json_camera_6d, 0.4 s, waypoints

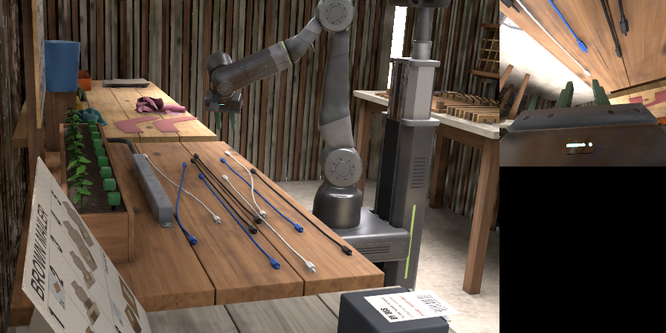R -75 -132 1915, 5 71 70, -98 -9 16, 36. Base. Camera 1275, 5 -97 -25
{"arm": {"position": [-0.075, -0.132, 1.915], "rotation": [-0.176, 0.698, -0.695, -0.983, -0.086, 0.162], "gripper": 0.036}, "base": [0.000, 0.000, 0.000]}

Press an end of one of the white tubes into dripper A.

{"arm": {"position": [-0.058, -0.093, 1.981], "rotation": [0.174, 0.854, -0.490, -0.957, 0.030, -0.288], "gripper": 0.036}, "base": [0.000, 0.000, 0.000]}
